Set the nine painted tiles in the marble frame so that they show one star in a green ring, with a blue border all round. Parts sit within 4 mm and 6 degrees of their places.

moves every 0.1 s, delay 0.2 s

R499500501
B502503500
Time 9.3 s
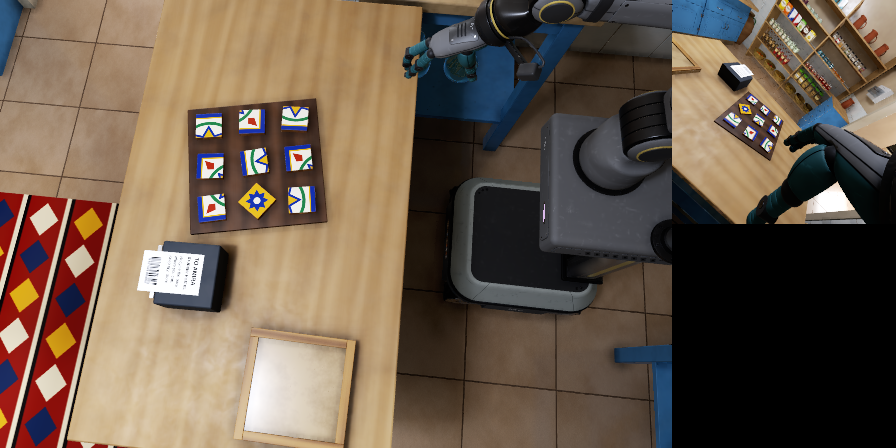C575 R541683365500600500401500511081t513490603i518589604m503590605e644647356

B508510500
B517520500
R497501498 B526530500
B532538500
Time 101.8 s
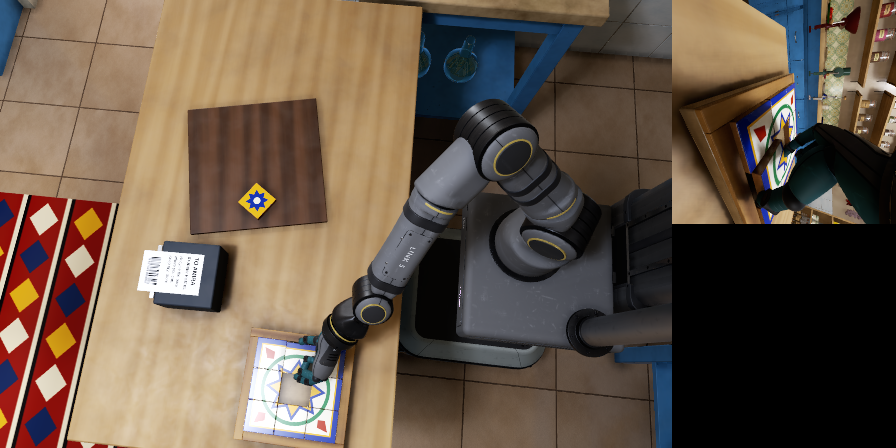C575 R483749257435576508488499401034t513507604i513570606m505538553e553663328

R500501504e498505508
Re499504507
R500500502
hold
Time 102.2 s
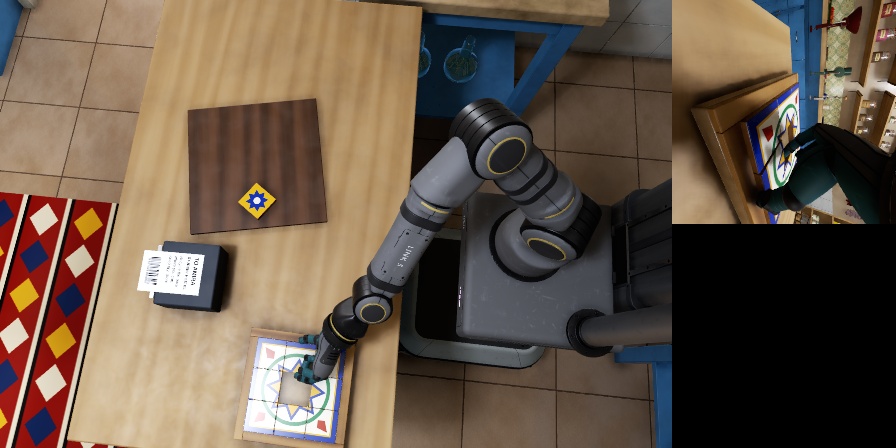C575 R483750258435576508487500401034t513507604i513570605m505538553e552664329

hold
R500500501499500499500t501507500i500491499
R500499501499500498500t500502500i500497500
Rt500499500i500501500
Rt500498500
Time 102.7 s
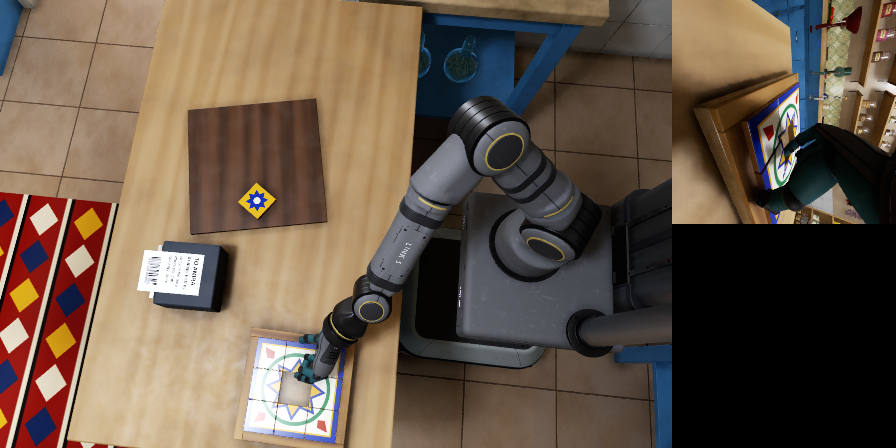C575 R483751258435576508487500401034t513508604i513570605m505538553e551665330

R499500501500500499500t500498500i500502500
Rt500497500i500502500
Rt500494500i500506500m500500502
Rt501494500i500504500m500500505
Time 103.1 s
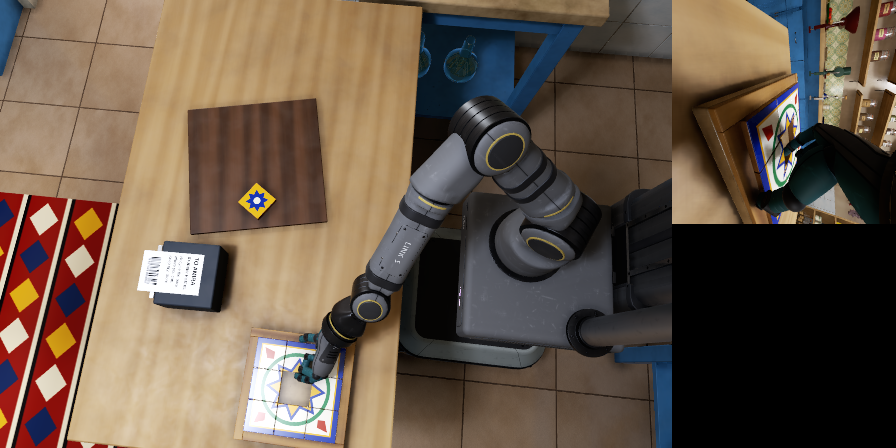C575 R483751258437577507487499401037t512506604i513573605m505538553e552665330

Rt501496500
R501498500t501499500m500500505
R501492501t500501500m500499504
R499486504t500501500i500501500m500499504e509493501
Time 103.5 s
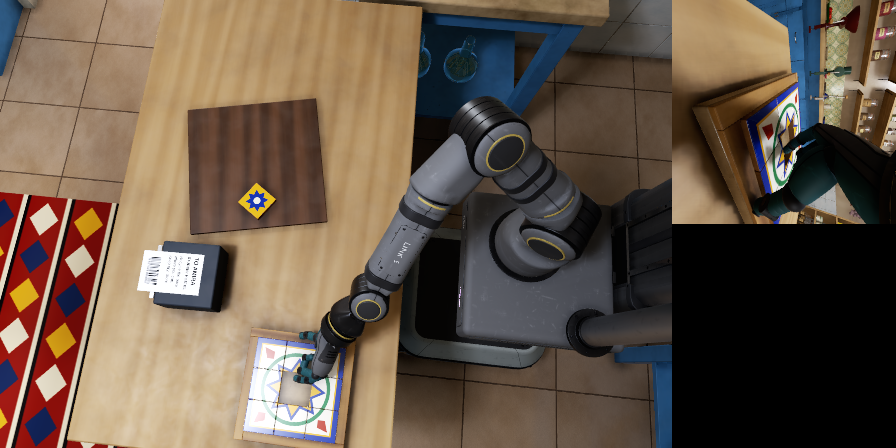C575 R483751258437578507487499401045t513500604i513577605m505537557e552664330

R495481516500503501500t499500500e515491506
R490480531500507501500t500499500i500501500e518491511
R486483545501510501500e520492515
R483488553501512501500e519494515
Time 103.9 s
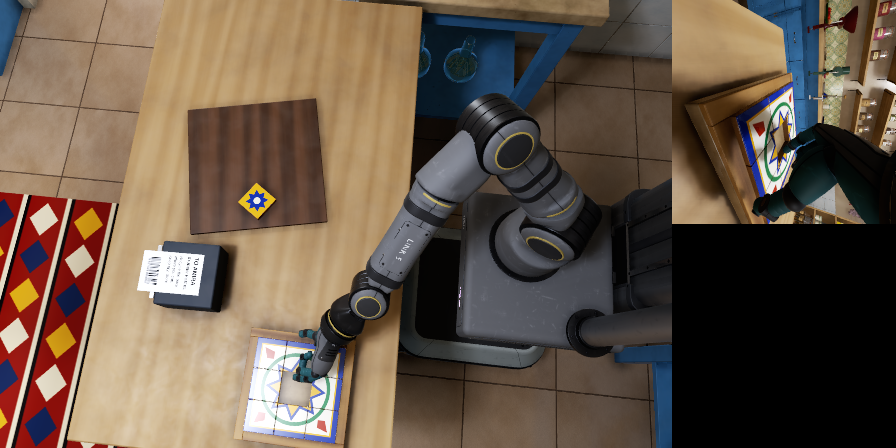C575 R482747260437577508487499401044t513501604i513578605m505536562e555662330

R482493556501513501500e516496515
R482495557500513501500e514498514
R482497557500513501500
R482498558501513501500
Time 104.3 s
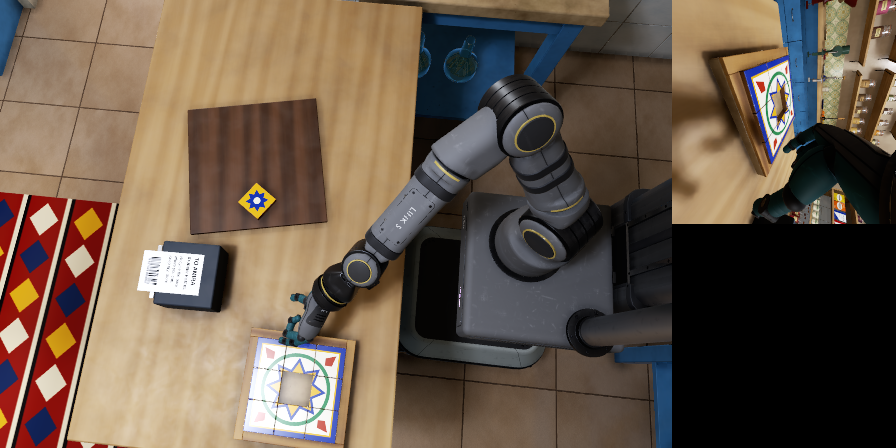C575 R477742278438576517473500404045t513500604i513578605m505536562e562660336

R482500558501513501500
R482501558501513501500
R482502558501513501500
R481503557501513501500
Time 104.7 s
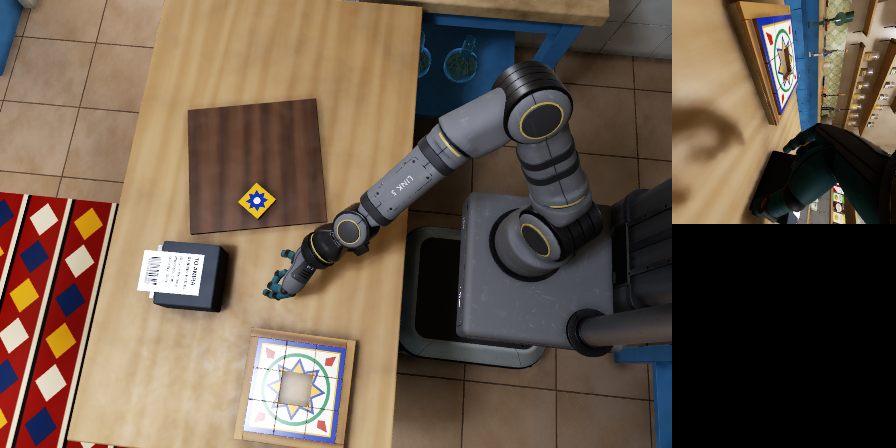C575 R471741299441576527458500409045t513500604i513578605m505536562e565660340

R482506555501513501500
R483508552501512501500
R486510545501510501500
R489511536501508501500
